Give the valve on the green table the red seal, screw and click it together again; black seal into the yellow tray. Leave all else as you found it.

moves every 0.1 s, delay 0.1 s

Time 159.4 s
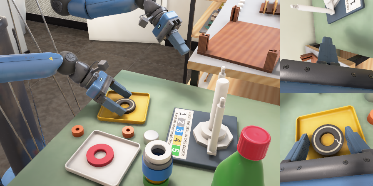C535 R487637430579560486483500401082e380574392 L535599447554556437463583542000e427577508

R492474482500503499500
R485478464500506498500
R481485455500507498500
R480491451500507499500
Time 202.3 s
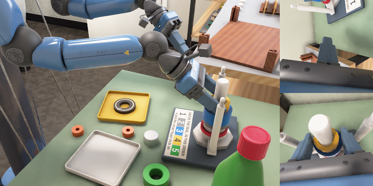C535 R550607391577560480475500403065e422573404 L535599447554556437463583542000e427577508

R451497498500503500500
R456506481500506500500
R461514470500507500500
R466518466500507500500
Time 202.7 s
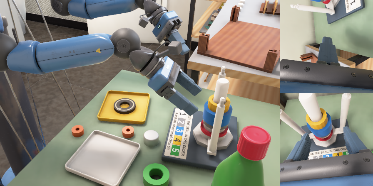C535 R530607387576560476469500405078e404576404 L534599447554556437463583542000e427577508

R469521464500508500500
R470521463500508500500
R470522464499507500500
R471523465499507500500
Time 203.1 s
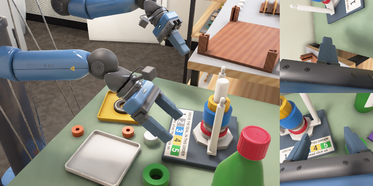C535 R517615373573560469460501408078e396577405 L535600447554556437463583542000e427577508

R475524469500507500500
R481523475500506500500
R489515486500504500500
R497505495
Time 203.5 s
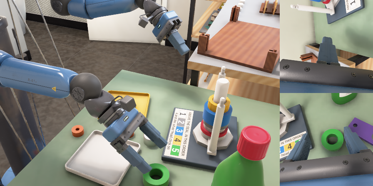C535 R506626358570560461451500413078e391576407 L535599447554556437463583542000e427577508

hold
hold
R500499501
hold
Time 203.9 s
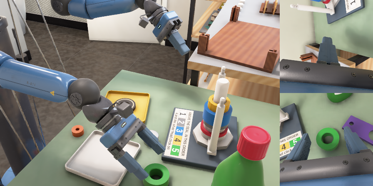C535 R506627358569560460450500413078e391576407 L535599447554556437463583542000e427577508

R503504498
R509511495
R510516495
R506517498
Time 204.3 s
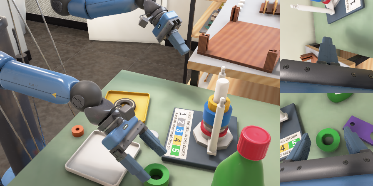C535 R508629357569560460450500413078e393577406 L535599447554556437463583542000e427577508

R501517500
R499516500
R499512500
hold
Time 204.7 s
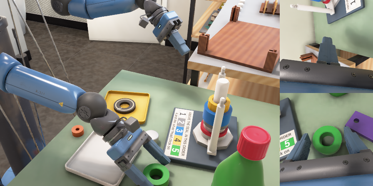C535 R509638356569560460450500413078e397577405 L535599447554556437463583542000e427577508

hold
R500500500500500501482
hold
hold
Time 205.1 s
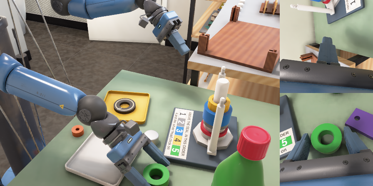C535 R509638356569561460450500413078e397577404 L535599447554556437463583542000e427577508

hold
hold
hold
hold
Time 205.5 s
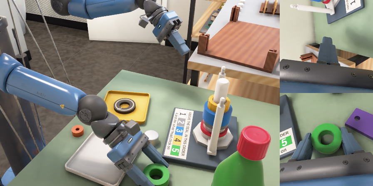C535 R509638356569561460450500413063e397577404 L535599447554556437463583542000e427577508

R500500500499500499495
hold
R499500500500500500500
hold
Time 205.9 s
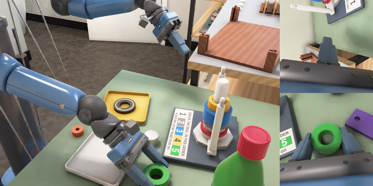C535 R509638356569560460450500413063e397577405 L535599447554556437463583542000e427577508

R500500500
hold
hold
hold
R501500500
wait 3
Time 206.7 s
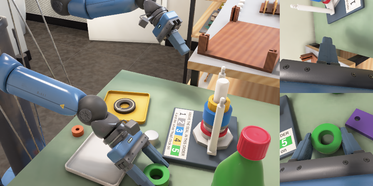C535 R509638356569560460450500413063e397577404 L535599447554556437463583542000e427577508

R500489500
R500477500
R499464504500498500500
R499454508500496500500
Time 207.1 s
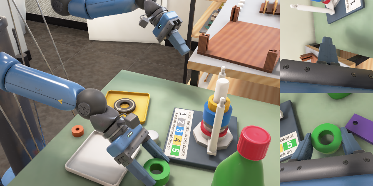C535 R509629357570560461451500413063e394577406 L535599447554556437463583542000e427577508

R501450511500496500500
R505450513500496500500
R510452515501496500500
R515454517501496500500
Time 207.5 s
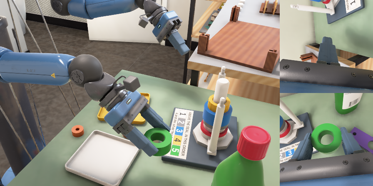C535 R510609362572560465456500410063e392576406 L535599447554556437463583542000e427577508

R520457519501496500500
R525460521500495500500
R529464523499495500500
R533469524499495500500
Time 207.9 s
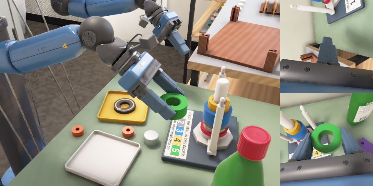C535 R521589372574561470463500407063e403576403 L535599447554556437463583542000e427577508

R537474524500495500500
R540479525500495500500
R542486526500495499500
R542494526500496499500
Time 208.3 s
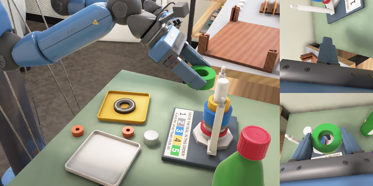C535 R539580383576560476470500405063e420573403 L535599447554556437463583542000e427577508

R536506522500496500500
R528515516500496500500
R515511509
hold
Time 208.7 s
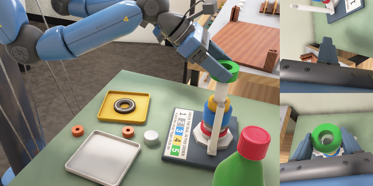C535 R552584391577560479474499403063e429570404 L535600447554556437463583542000e427577508

R499500499
hold
hold
R499504499
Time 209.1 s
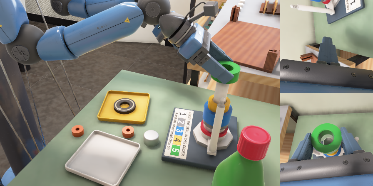C535 R551584391577560479475500403063e429570404 L535599447554556437463583542000e427577508

R498509498
R498512499
R499515500
R500527500
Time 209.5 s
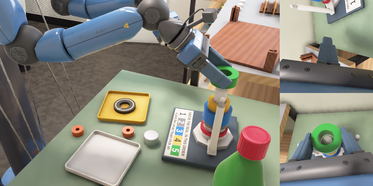C535 R551589391578560480475500403063e428571404 L535599447554556437463583542000e427577508

R499537499
R499530500
R499518500500500500511
hold
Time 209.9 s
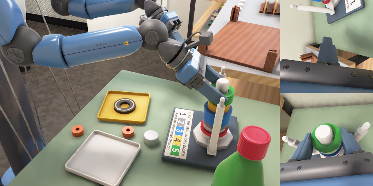C535 R551601390577560480475500403063e426572404 L535599447554556437463583542000e427577508

R500501499
hold
hold
R500500500
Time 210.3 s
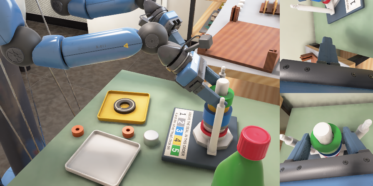C535 R551602390577560480475500403074e426572404 L535599447554556437463583542000e427577508

hold
hold
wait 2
R478494506
R456490510501501501490
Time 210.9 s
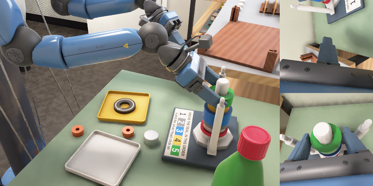C535 R550601391577560480475500403074e422573404 L535599447554556437463583542000e427577508

R453496498505505504500
R459505484508510508500
R464512474510512511500
R468516469510512511500
